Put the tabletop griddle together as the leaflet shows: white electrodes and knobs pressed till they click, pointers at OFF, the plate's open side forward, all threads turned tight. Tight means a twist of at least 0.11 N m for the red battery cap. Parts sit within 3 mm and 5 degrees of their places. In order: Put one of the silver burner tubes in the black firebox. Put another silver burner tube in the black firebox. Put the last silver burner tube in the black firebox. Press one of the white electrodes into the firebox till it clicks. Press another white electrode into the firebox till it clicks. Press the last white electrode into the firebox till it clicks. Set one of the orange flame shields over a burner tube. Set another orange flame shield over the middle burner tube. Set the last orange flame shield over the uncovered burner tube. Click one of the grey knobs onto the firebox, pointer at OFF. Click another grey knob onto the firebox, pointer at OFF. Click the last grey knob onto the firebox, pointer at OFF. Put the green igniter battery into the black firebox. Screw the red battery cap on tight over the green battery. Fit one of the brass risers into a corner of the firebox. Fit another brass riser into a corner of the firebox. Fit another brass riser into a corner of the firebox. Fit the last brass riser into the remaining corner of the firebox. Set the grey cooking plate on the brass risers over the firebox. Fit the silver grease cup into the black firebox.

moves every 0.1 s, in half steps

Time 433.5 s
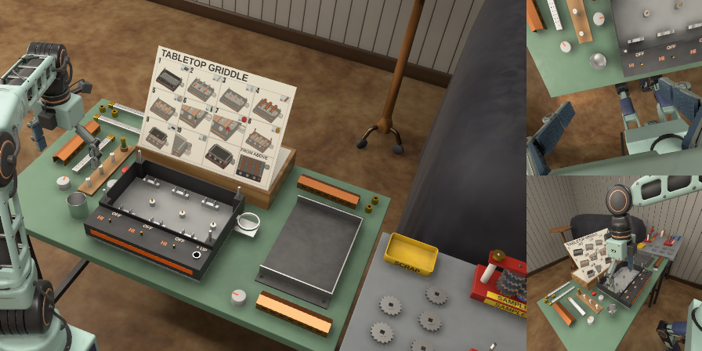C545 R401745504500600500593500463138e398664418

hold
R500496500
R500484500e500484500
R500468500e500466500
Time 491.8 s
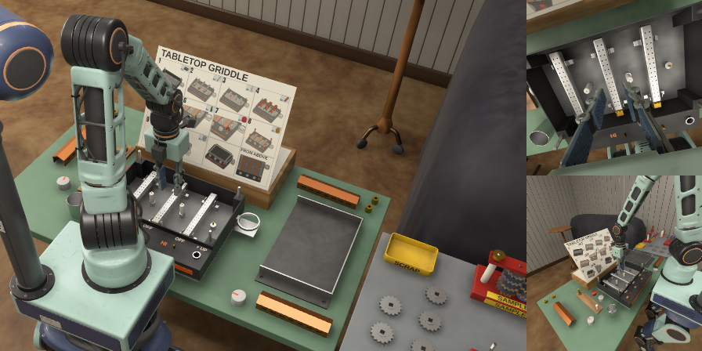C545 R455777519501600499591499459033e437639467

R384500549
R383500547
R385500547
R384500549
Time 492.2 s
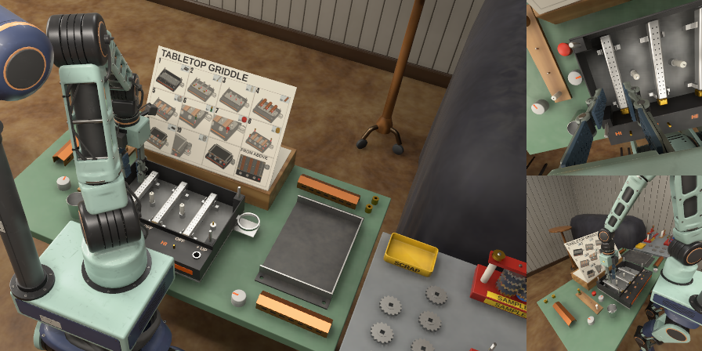C545 R430777529501600498591499459033e428641471

R385502547
R387508546e446522530
R393516544
R409528538
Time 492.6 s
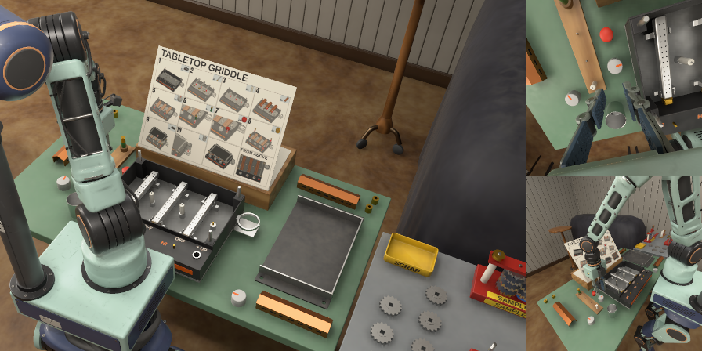C545 R406779539501600498591499459033e417647478

R428536529
R454532520
R472522513
R487510506
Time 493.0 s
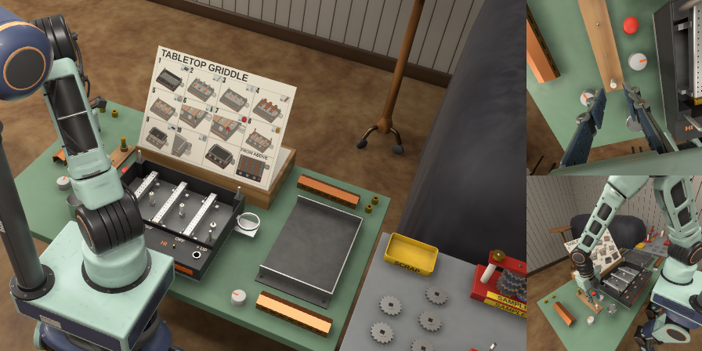C545 R397785543501600498591499459033e410652485

hold
hold
hold
R501504502
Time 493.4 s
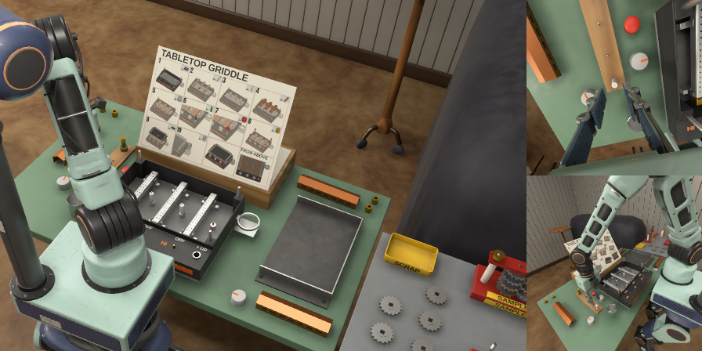C545 R397785543500600499591499459033e410652485

R501508502
R500516500
R502524499
R500532497
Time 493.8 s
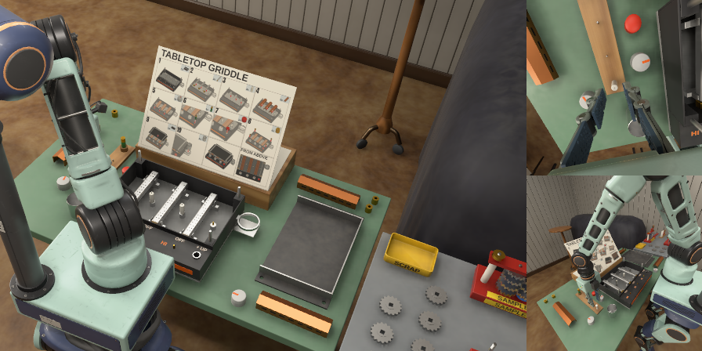C545 R397790543500600499591499459033e409654487

R500538497
R500542497503500500500
R502542499
R500534500
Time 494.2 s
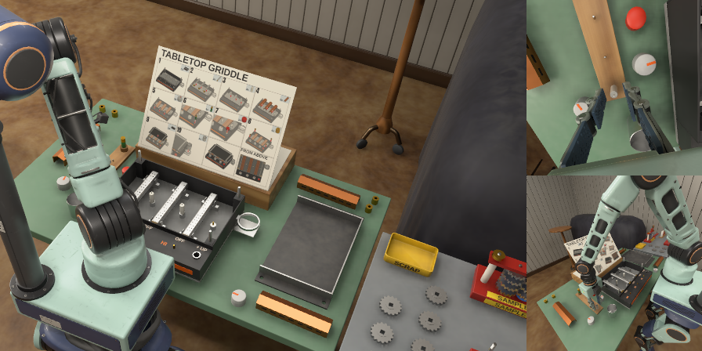C545 R397798542500600500591500459033e407658491

R500528500500500500474
R500518500
R500510500
hold
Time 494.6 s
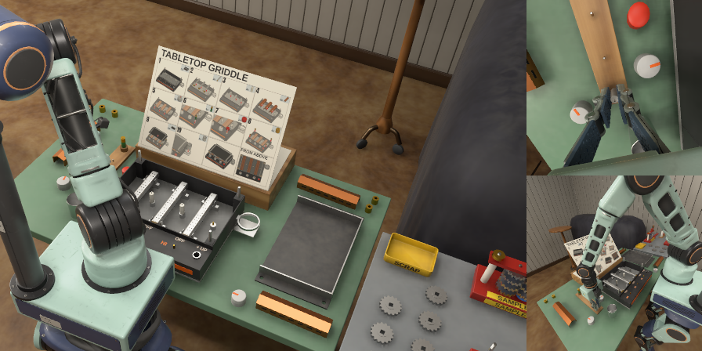C545 R397802543500600500591500459012e406660494

R500502500
hold
hold
R500490500
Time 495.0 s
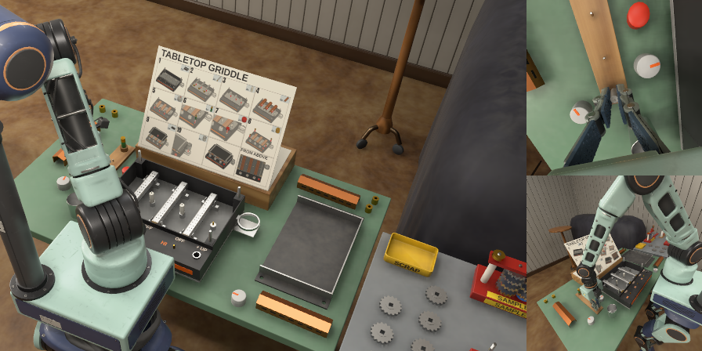C545 R397802543500600500591500459012e406660494

R500476500
R503454500
R507434499
R523418499
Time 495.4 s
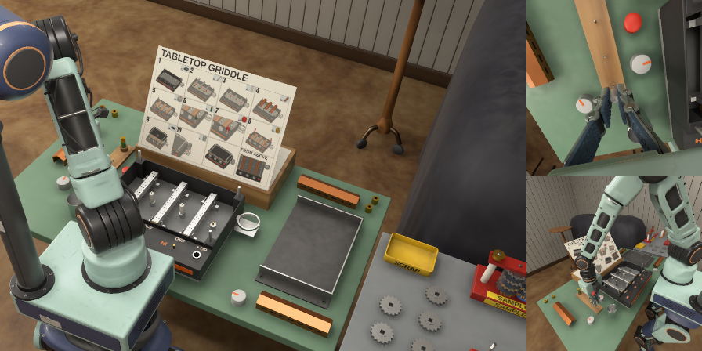C545 R398790542500600500591500459012e409655488

R543416495
R570430490
R591446486
R608468479
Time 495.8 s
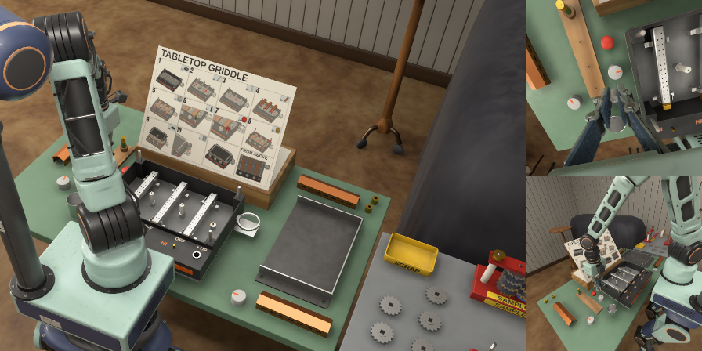C545 R414776540499600500591501459012e419646478

R619486473
R622496468
R621498463
R618500457499500498500
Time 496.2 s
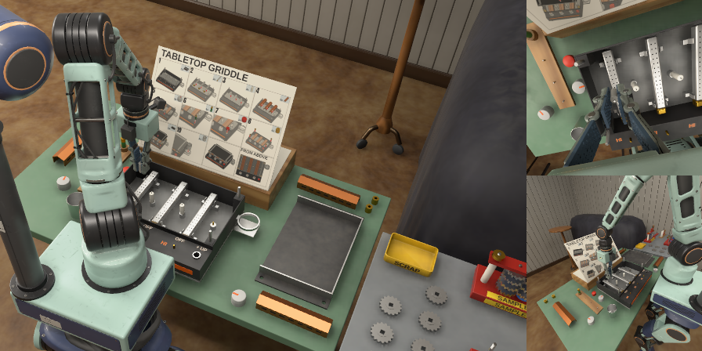C545 R440775532499600500591501459012e430642474

R615500453e531492484
R614500448
R614502443
R611506440
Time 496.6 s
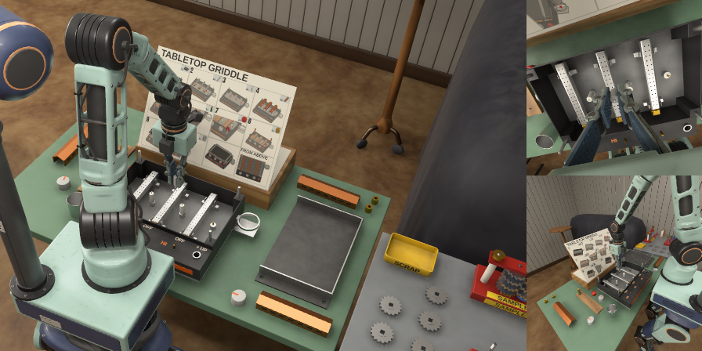C545 R465776520499600500591501459012e438640469

R608512435
R595526438
R578542444
R558550457
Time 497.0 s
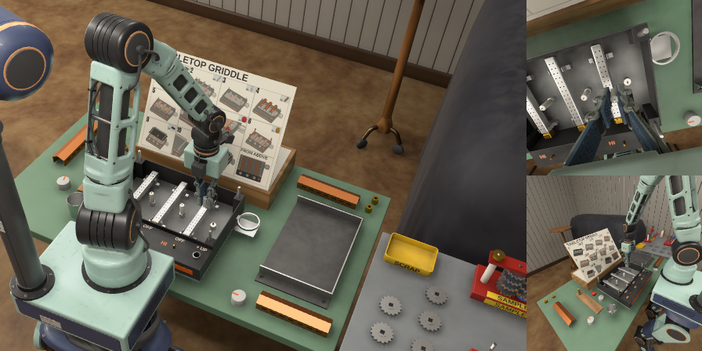C545 R484782508499600500591501459012e446641471

R541550468
R521538485
R508522494
R502510499
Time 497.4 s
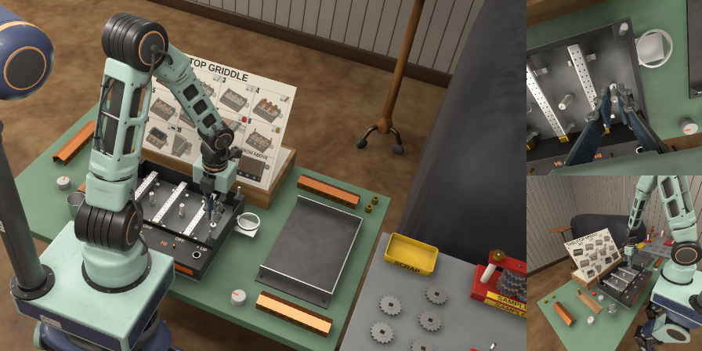C545 R488789505499600500591500459012e452644477

hold
hold
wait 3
R500502500
R500506500
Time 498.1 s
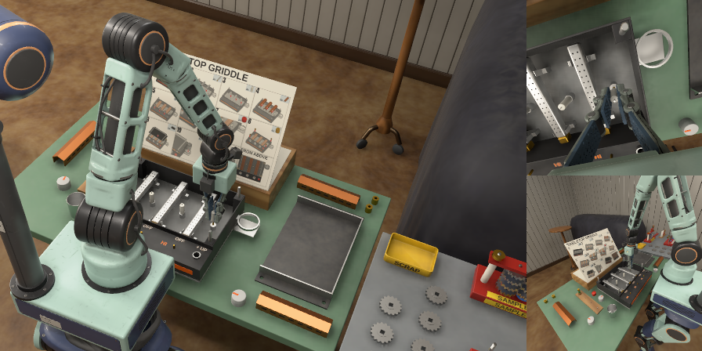C545 R488790505500600500591500459012e452645478

R500510500
R500510500
R499510498
R499512498
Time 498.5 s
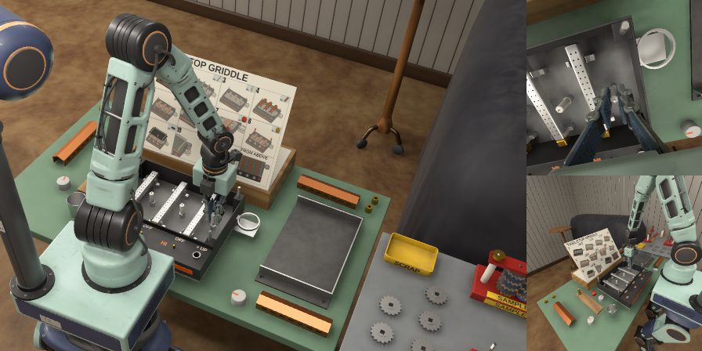C545 R488792505499600500591500459012e453646479

R500512500
R500510500
R500508500
hold
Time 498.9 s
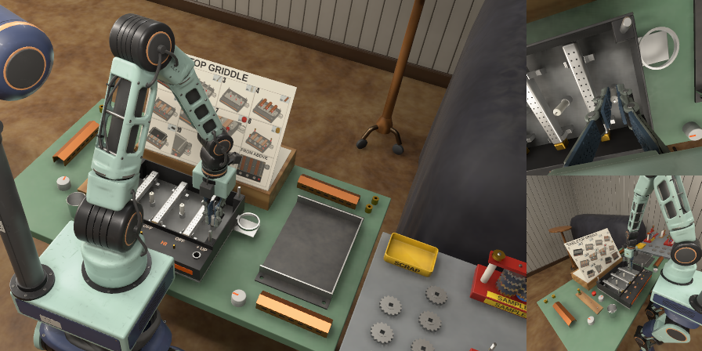C545 R488794505500600500591500459012e455647481

hold
hold
R500506500
R500510500
R500514500
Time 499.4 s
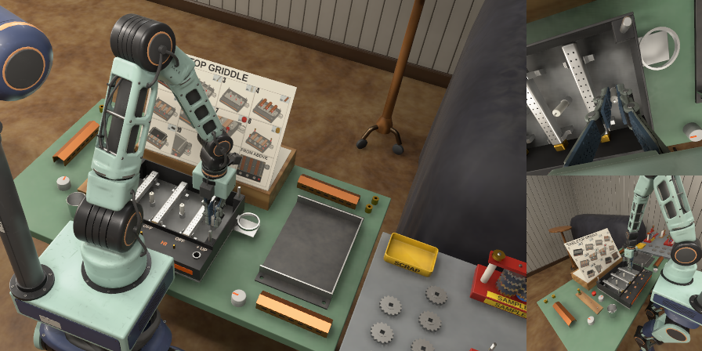C545 R488794505500600500591500459012e455647481

R500518500
hold
hold
R500516500
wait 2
R500510500
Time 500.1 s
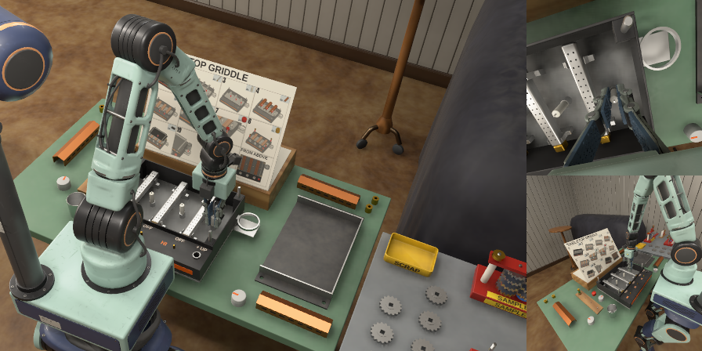C545 R488795505500600500591500459012e455647482

R500504500
R500500500
R500498500
hold
R500496500
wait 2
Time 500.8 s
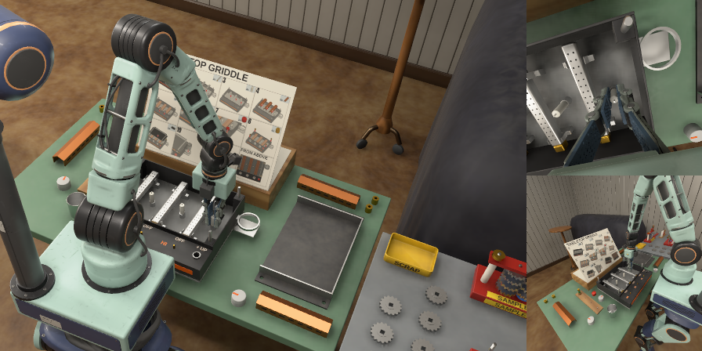C545 R488795505500600500591500459012e455647481

R500500500
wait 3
R500500500500500500512
hold
hold
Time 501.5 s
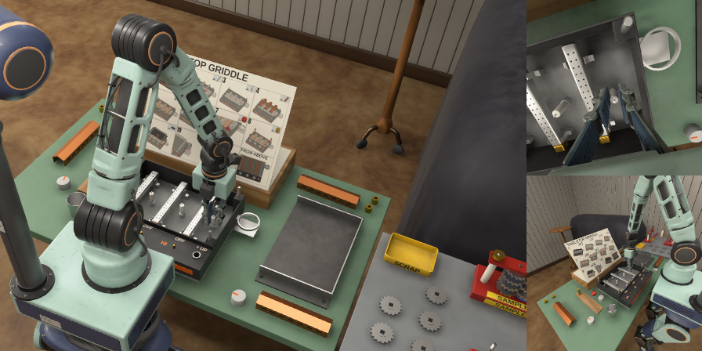C545 R488795505500600500591501459022e455647481

hold
hold
hold
R500488500
R500474500
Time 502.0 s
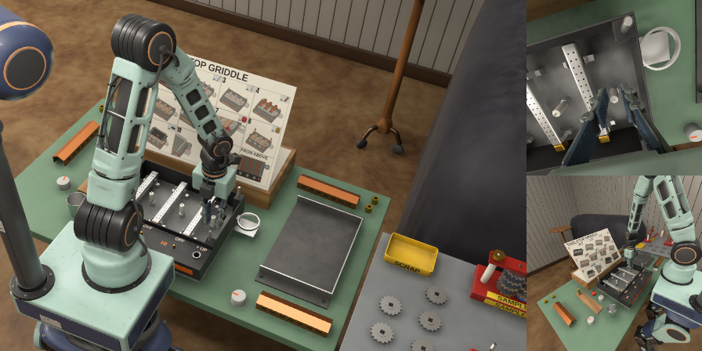C545 R488794505500600500591500459024e455647481

R500454500
R504438502500496500500
R515436503500488500500
R528442505498476501538
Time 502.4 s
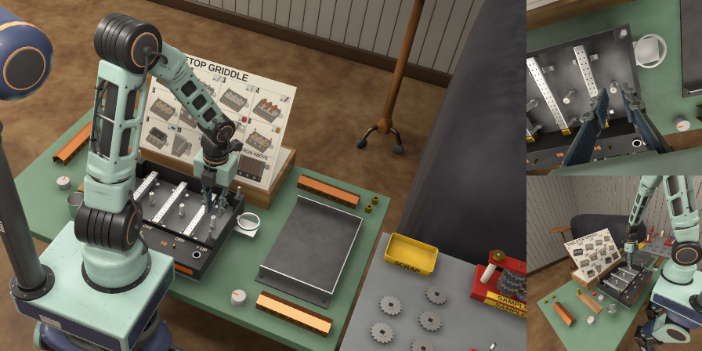C545 R489782505500600501593501463024e450642471

R543464511498462501500
R560482518500450500500
R575496523500442500500
R584498528500436500500
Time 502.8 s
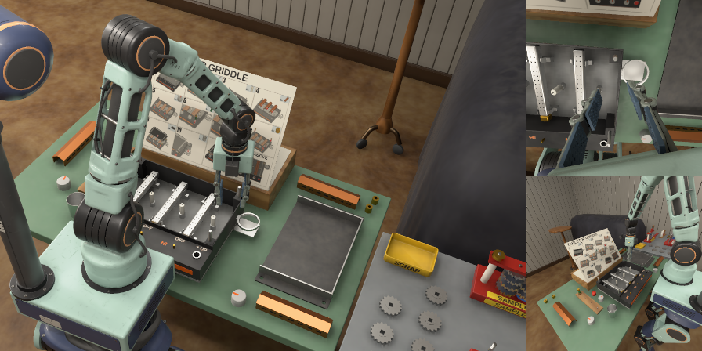C545 R501776509499600500600501497055e455643472

R590500532499432498500
R592502537499432498500
R594502543500436500500
R595500548502438499500
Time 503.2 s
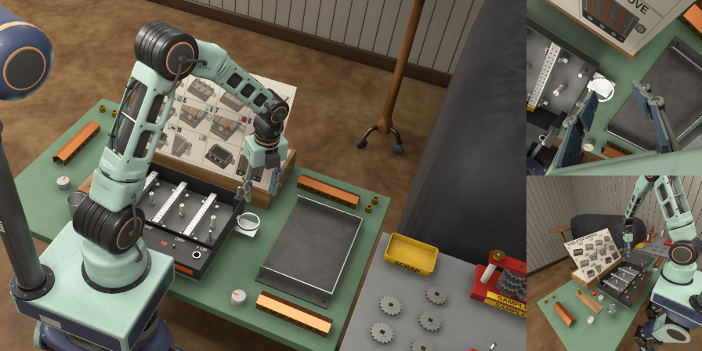C545 R521776516499600499589502545062e468650480

R598500554502440499500e560546533
R596500560502444499500
R595504569502452499500
R596506573502458499500
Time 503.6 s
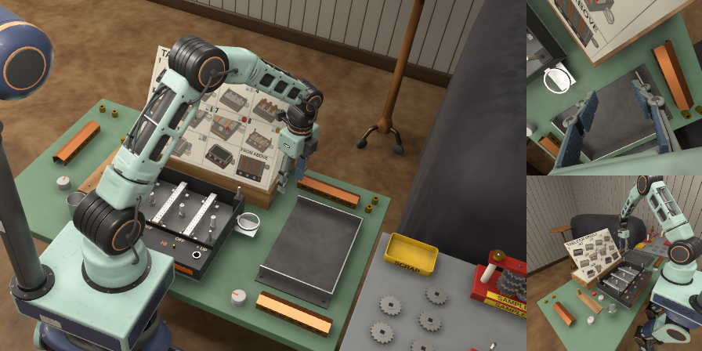C545 R542776529499600499563502578062e482662487

R590518576502464499500
R583532576503472497500
R571542568503480497500
R555546558503486497500
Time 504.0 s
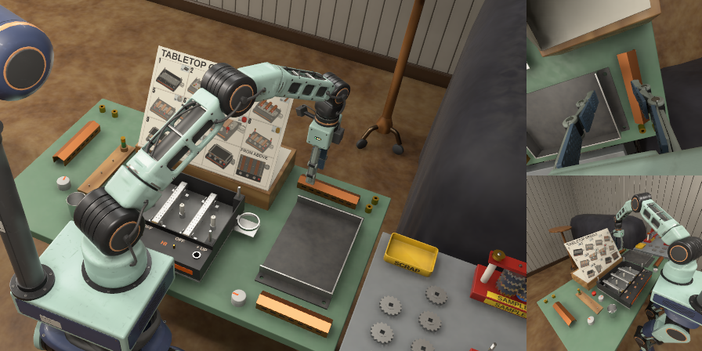C545 R560782545498600498544502590062e496683495

R536536540
R521522524502498499500
R508508512
R502504506
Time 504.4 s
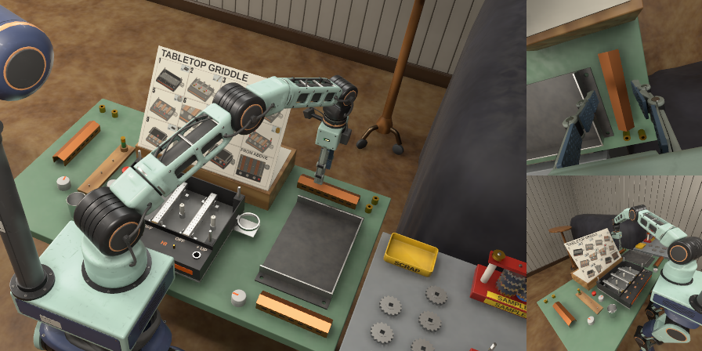C545 R565788551499600499541502591062e501695498

hold
hold
R500504500
R498510501
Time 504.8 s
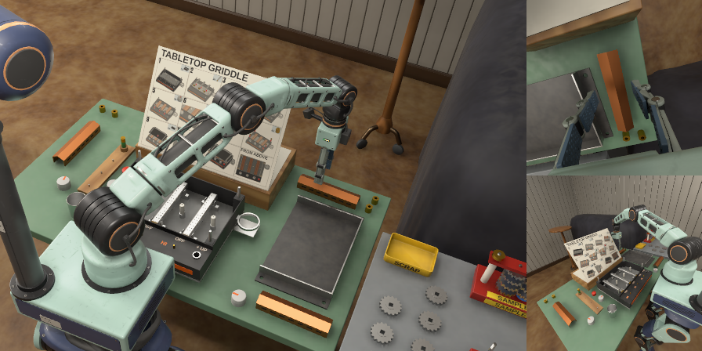C545 R565788551499600499541501591062e501695498

R498522501502502499500
R498532501502504499500
R498542501500504500500
R498548501
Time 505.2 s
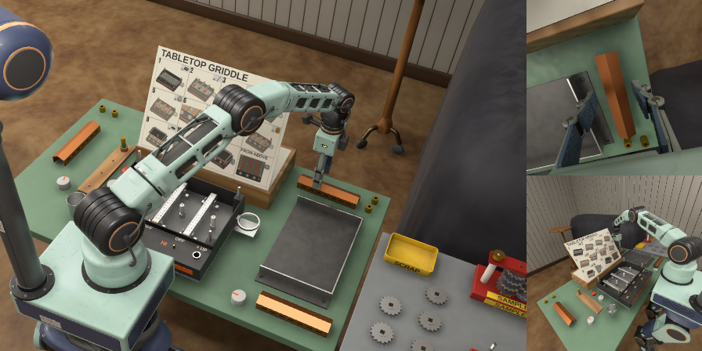C545 R565795551500600500543500590062e501697499

R498548501499502498500
R500538500500502497475
R500524500
R502514499
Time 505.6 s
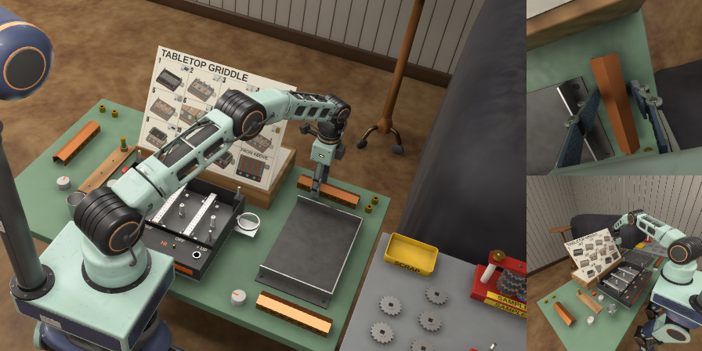C545 R565803551500600499544500590053e502701500

hold
hold
hold
R500494500498500501495
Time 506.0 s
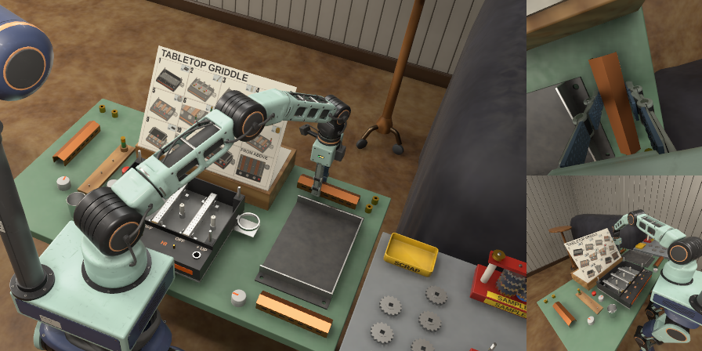C545 R565803551500600499544500590040e502702500

R500480500
R500458500
R500438497
R496424485500504500500
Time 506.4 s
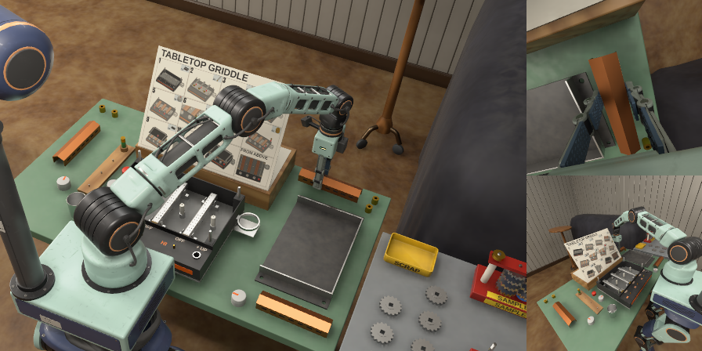C545 R565794551500600499544501590040e501697499

R487422469500512500500e475424482
R478418446500520500500e464404473
R466418426500528500500e456392461
R454420408498538501500e446388452
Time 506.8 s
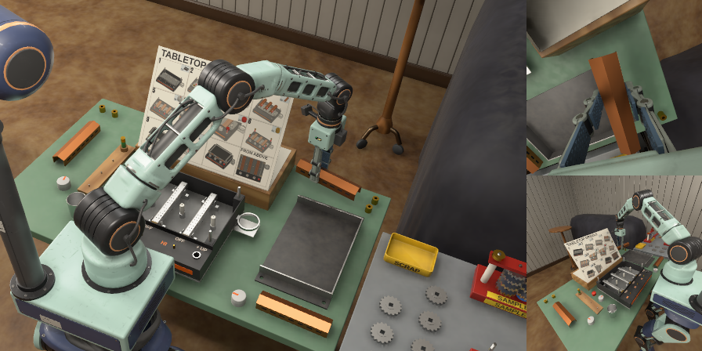C545 R559777538501600500559499581040e493677493

R442426400498546501500e434392446
R427440402498550501500
R417458408498552501500
R409478420497556503500
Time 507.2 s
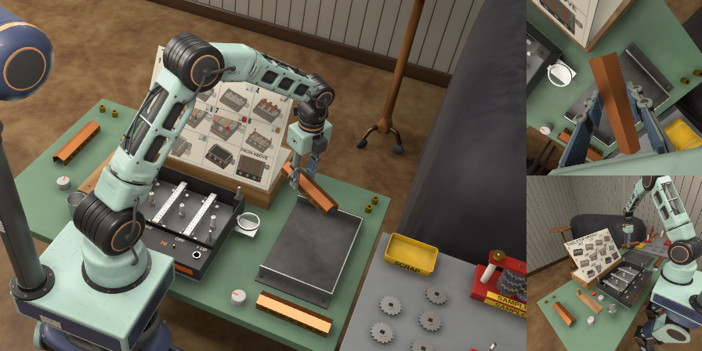C545 R543765517501600501585499553040e478655480

R399492433497558503500
R391498451497558503500
R386498468498558501500
R381500483498556501500
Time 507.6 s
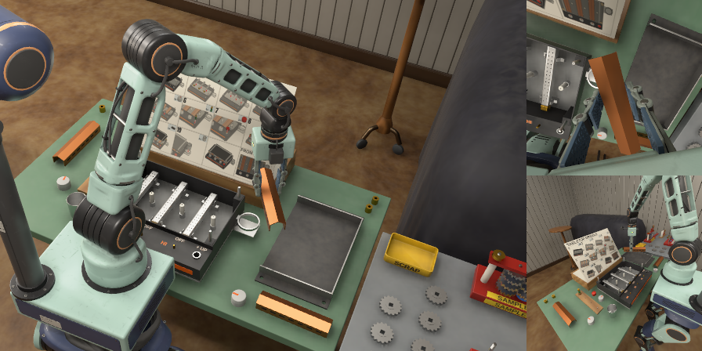C545 R519765508500600500599499512040e461644471

R378500498498554501500
R378500514498552501500
R383500526498548501500
R397504530500540503500
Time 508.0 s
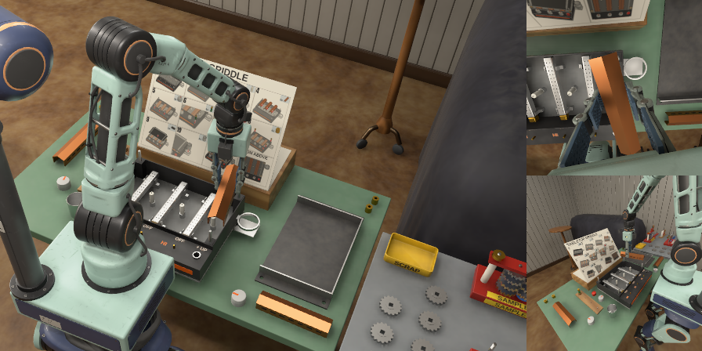C545 R493765511501600499597499475040e449639463

R412512532500534503500
R437528525500524503500
R459544516500516503500
R481552508
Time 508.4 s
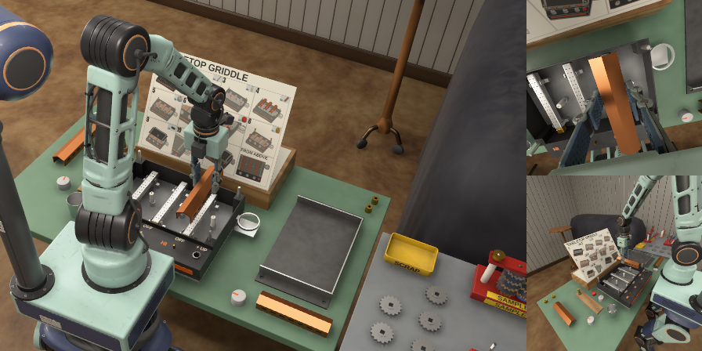C545 R481773516499600499591500459040e446639466

R493552504500502500500
R498538501
R501522502
hold
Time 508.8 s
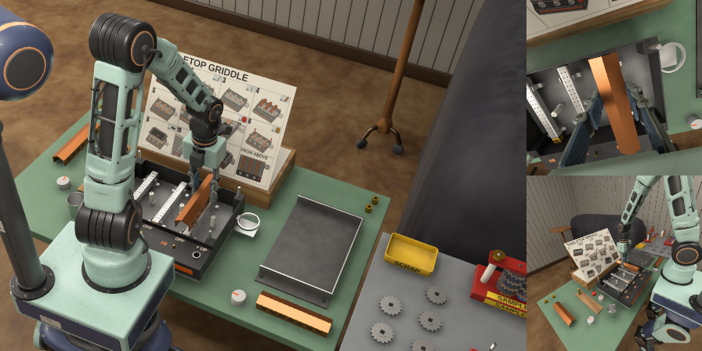C545 R481780516500600499591500459040e448642473

R500502500
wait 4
R500502500
R500504500
R500510497
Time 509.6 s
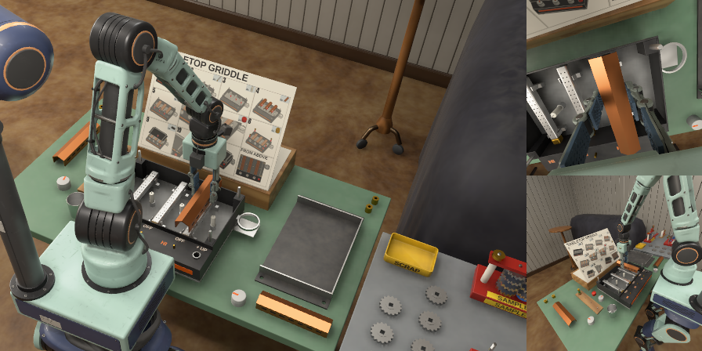C545 R481781516500600499591500459040e448642473

R500518497
R500526497
R500532500
R500534500
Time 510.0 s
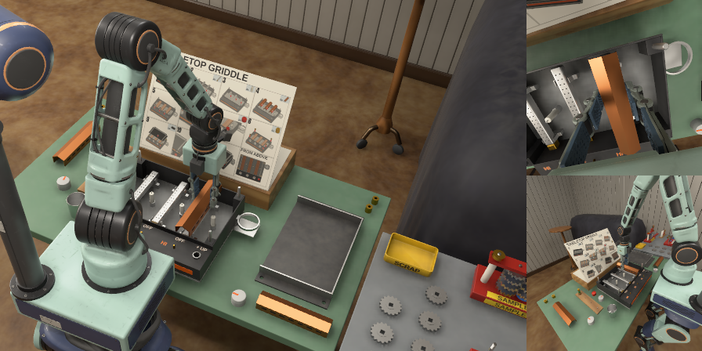C545 R481786516500600499591500459040e450644478

R500534500
R499530498
R500524500
R500516500
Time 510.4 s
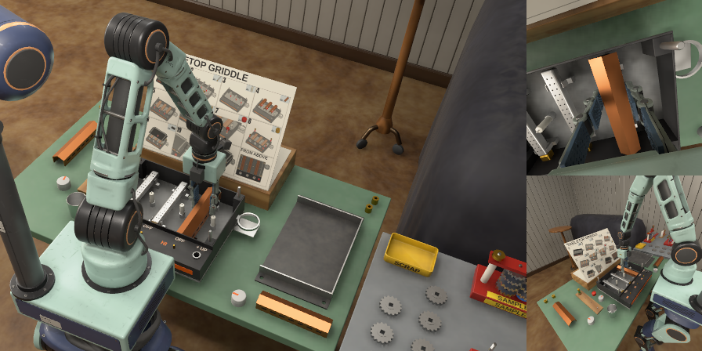C545 R481793515500600499591500459040e452647483

R500510500
hold
R500500500
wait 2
R500500500500500500510
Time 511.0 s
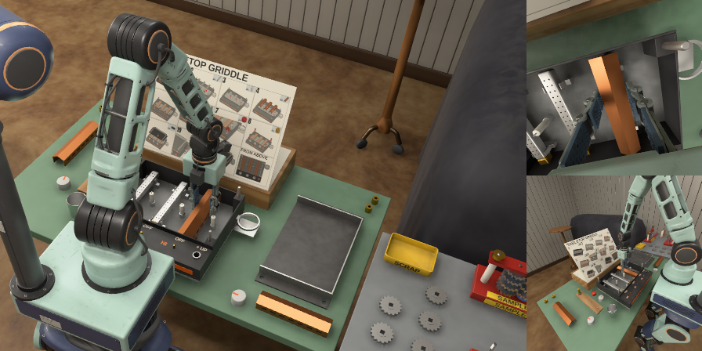C545 R481794515500600499591500459040e453648484

hold
hold
hold
R500496500
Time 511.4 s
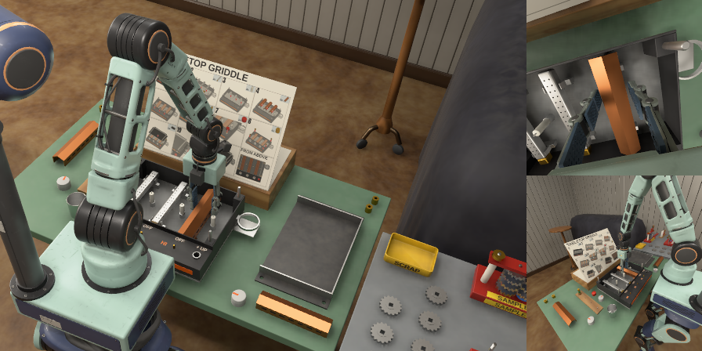C545 R481794515500600499591500459050e453648484

R500488500
R500472500
R500456500
R500444500
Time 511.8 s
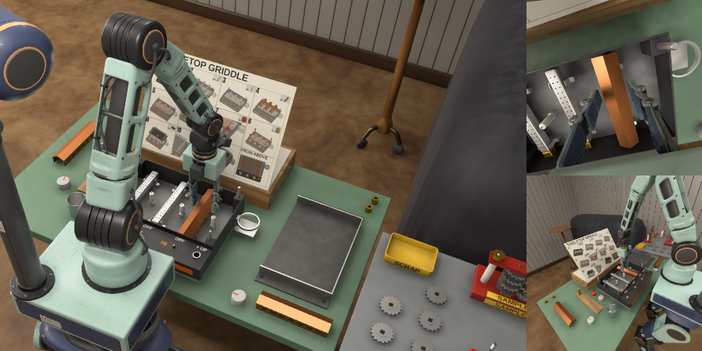C545 R481788515500600499591500459050e451645479

R500440500
R500450500
R500466500
R500482500
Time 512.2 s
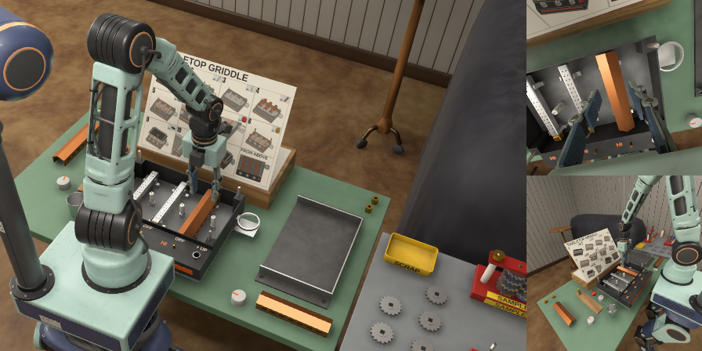C545 R481778515500600499591500459050e447641470

hold
hold
hold
B499501500
B495506500
